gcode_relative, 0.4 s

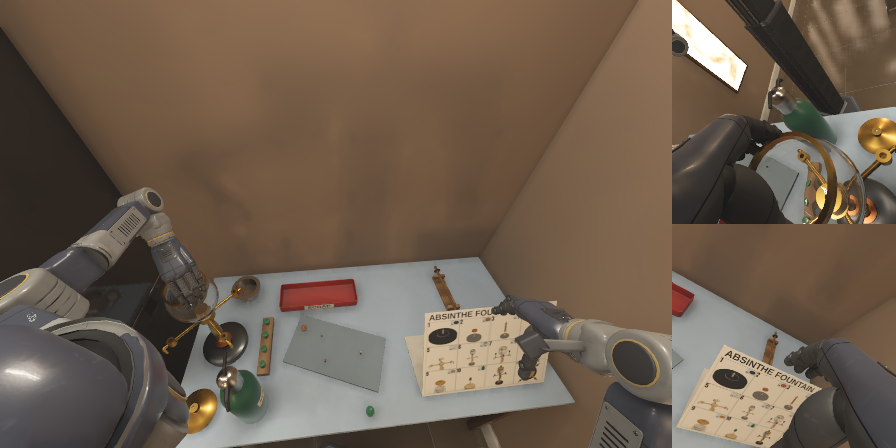R 402 -232 476, 0 0 -100, 98 20 0, 96, tips 15 -12 123, 21 106 124, 4 106 125, -13 107 122, -28 104 102. L 343 531 380, 0 0 -100, 56 83 0, 96, tips 15 13 122, 22 -109 123, 5 -106 125, -12 -102 122, -28 -101 104. Base. Head 18 43. Camera 111 27 960, 70 22 -68, 30 -95 0

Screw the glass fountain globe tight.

T1 G91 G1 X0.3 Y0.1 Z-0.1
T2 M100 (thumb) 1.4 22.8 -5.3
T2 M100 (index) 1.5 -16.1 -5.8
T2 M100 (middle) 0.0 -11.2 -3.4
T2 M100 (ring) -1.0 -7.4 -1.0
T2 M100 (little) 0.1 -4.6 -2.9
